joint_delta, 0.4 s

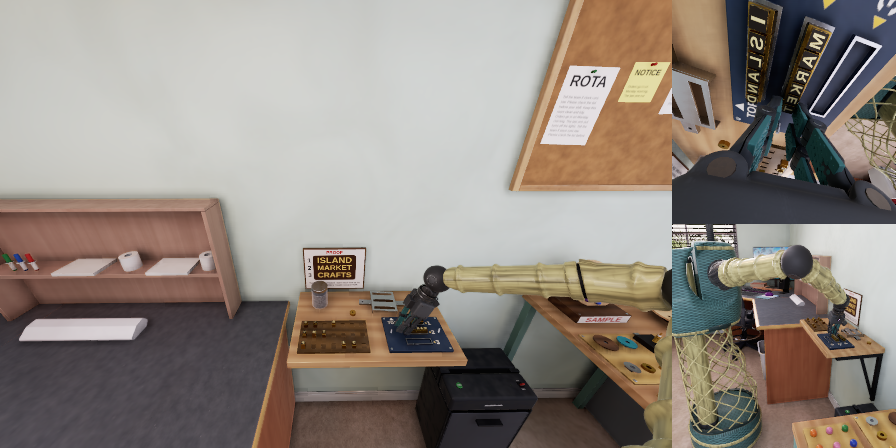R joints 124 70 33 109 -67 -49 -55, 650 -423 45, 9 37 -93, -97 25 0, 17. Torso joints 716. Base. Camera 139 -26 728, 88 -24 -41, -26 -96 0

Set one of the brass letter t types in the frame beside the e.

R500501500500501500499515 B500500500
